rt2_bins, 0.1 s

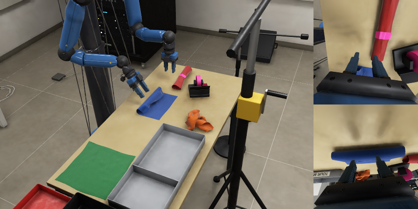R 347 -153 72, 58 1 -82, -8 100 -5, 58. L 400 89 106, -1 0 -100, 100 0 -1, 40. Base. Camera 1190 -1476 1165, -40 69 -60, 89 46 -6

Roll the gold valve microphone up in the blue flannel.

0 126 129 127 131 125 123 90 128 128 128 128 128 128 146 128 128 128
